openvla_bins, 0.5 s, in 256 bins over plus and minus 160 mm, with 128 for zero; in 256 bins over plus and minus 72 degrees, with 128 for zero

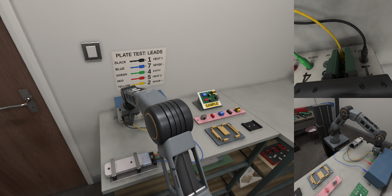R -95 109 777, -6 69 72, -95 17 -25, 12. Base. Camera 586, 0 -83 -56

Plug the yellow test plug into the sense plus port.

128 128 128 128 128 128 73 128 128 128
